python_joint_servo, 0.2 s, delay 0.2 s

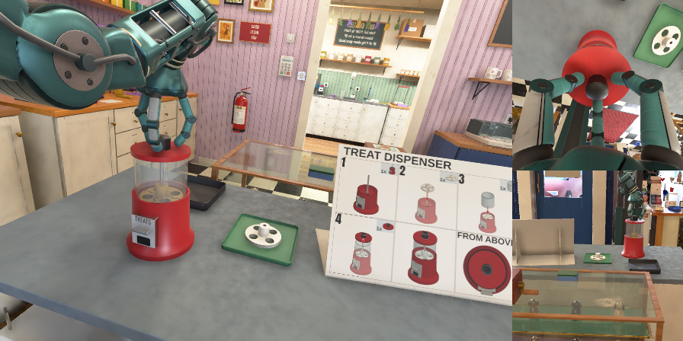R joints 1 57 59 41 -105 113, 646 65 247, 0 0 -100, -15 -99 0, 48, tips 0 -32 152, 28 16 153, -28 16 153. Torso joints 777. Base. Camera 184 -288 410, 90 28 -35, 34 -93 12
arm.servo_j([0.009, 0.995, 1.029, 0.719, -1.831, 1.970])
arm.gripper.move(0.048)
arm.move_thumb(0.000, -0.032, 0.152)
arm.move_index(0.028, 0.016, 0.153)
arm.move_middle(-0.028, 0.016, 0.153)
torso.move(0.777)
base.move(0.000, 0.000, 0.000)

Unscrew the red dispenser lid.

arm.servo_j([-0.049, 0.841, 1.368, 0.347, -1.590, 2.706])
arm.gripper.move(0.038)
arm.move_thumb(0.000, -0.027, 0.152)
arm.move_index(0.024, 0.013, 0.153)
arm.move_middle(-0.023, 0.013, 0.153)
